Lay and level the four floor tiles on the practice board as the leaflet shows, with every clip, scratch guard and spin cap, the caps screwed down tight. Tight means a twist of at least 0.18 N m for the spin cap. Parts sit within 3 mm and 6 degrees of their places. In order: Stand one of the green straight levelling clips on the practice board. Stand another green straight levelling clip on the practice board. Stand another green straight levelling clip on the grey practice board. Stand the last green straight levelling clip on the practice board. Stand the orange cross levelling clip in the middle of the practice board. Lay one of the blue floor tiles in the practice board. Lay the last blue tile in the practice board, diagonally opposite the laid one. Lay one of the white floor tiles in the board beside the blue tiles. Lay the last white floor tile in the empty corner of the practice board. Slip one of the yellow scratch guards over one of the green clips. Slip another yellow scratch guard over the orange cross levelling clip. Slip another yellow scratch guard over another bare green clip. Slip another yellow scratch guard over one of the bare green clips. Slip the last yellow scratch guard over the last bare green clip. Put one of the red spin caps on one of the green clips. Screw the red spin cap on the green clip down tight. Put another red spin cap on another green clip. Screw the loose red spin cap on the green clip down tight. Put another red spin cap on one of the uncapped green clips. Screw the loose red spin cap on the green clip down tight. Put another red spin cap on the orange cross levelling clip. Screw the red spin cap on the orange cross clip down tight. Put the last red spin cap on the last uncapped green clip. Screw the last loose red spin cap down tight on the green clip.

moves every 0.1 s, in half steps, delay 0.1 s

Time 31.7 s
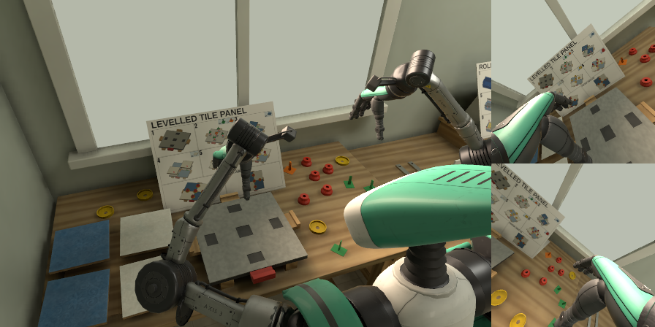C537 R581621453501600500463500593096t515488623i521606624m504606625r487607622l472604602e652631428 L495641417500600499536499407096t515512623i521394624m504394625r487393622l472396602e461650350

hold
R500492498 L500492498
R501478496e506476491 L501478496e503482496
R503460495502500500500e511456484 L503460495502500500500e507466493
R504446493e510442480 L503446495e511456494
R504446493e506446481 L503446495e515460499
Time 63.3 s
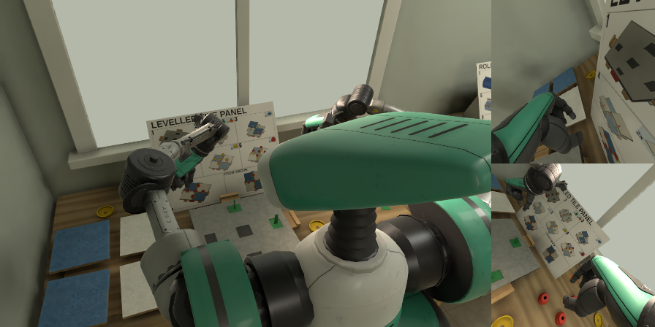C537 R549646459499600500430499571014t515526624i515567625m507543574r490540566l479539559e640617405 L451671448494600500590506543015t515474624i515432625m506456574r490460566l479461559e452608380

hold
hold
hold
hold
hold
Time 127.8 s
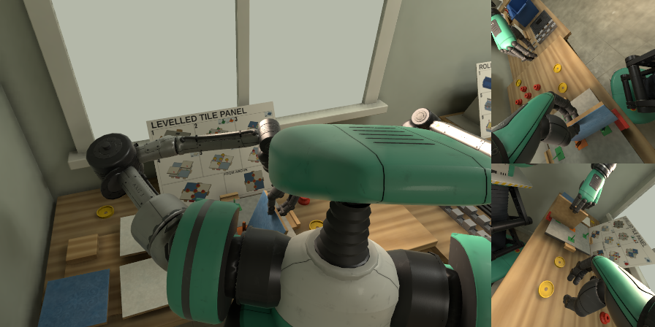C537 R589662438500600500400500494026t515526624i524568625m506568625r490540566l478539560e645607367 L518656405459590488415457469004t515459623i523441624m506440624r490457556l478458550e435609398

L540520512492496519500t501483493i499506498m500506498
L542528513490494520500t501484493
L542532513490494520500
L538534514492494521500t501485494
L533536511492494521500
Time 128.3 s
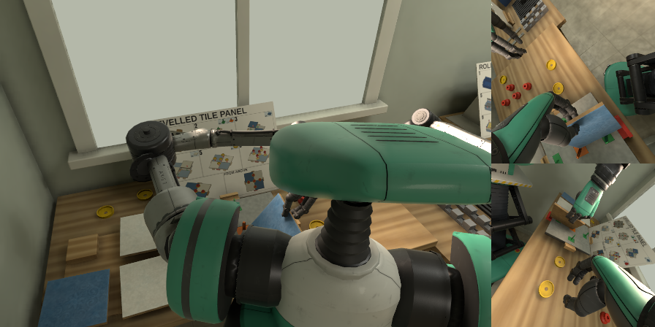C537 R590662439500600500400500494026t515526624i524568625m506568625r490540566l478539560e644606367 L528662408444580479425440470004t514458622i523440624m506439625r490457556l478458550e454608409

L527538507494496519500t501486494
L516526503498498512500
L504510501499500504500t502487495
Lt502488495
L496498497
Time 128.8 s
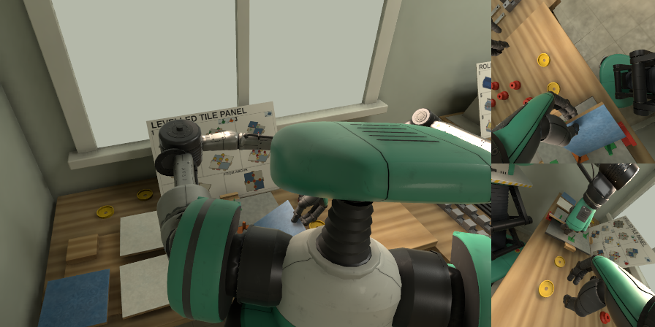C537 R590662439500600500400500494026t515526624i524568625m506568625r490540566l478539560e644606367 L533668410436573474433431471004t514457622i523439625m506438625r490457556l478458550e463610412

L498502498500500500500
L506516501499500504500
L511532504496500507500
L511540504e525510507
L507542504t502489496m500509496
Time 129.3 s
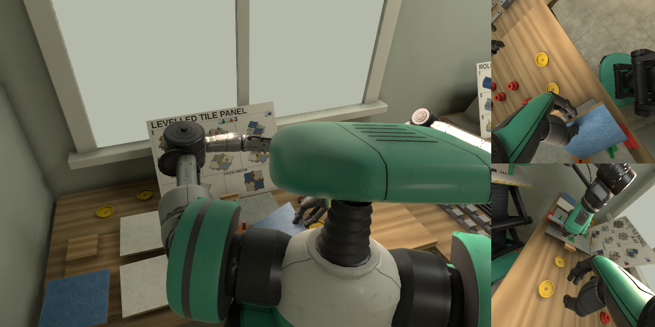C537 R590662439500600500400500494026t515526624i524568625m506568625r490540566l478539560e645606367 L535672411434570473436429472004t514457622i523438625m506437625r490457556l478458550e468612413

L505538503
L502534502
L502532502t501491497i499511496m500511495
L500530500
L500526500502502498500
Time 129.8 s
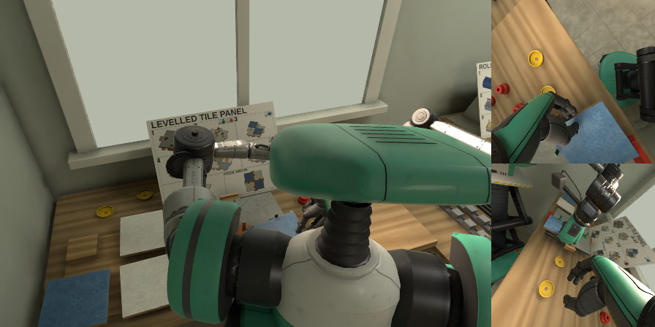C537 R590661438500600500400500494026t515526624i524568625m506568625r490540566l478539560e645607367 L537682412433570473436428472005t515455621i523436625m507436626r490457556l478458550e470616414

L500522500502504498500t501493497i498512496m499513494
L500516500502506498500
L500510500
L500506500
Lt501493498i498514495
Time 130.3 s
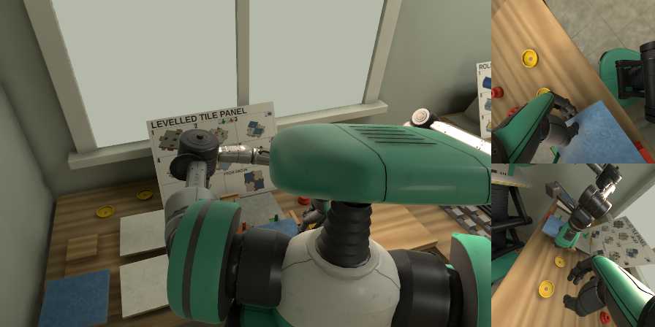C537 R590661439500600500400500494026t515526624i524568625m506568625r490540566l478539560e645607367 L537686412432569476436428473006t515456621i523434626m507435626r490457556l478458550e472618414

hold
hold
L500498500500500500500
hold
hold
L498500500
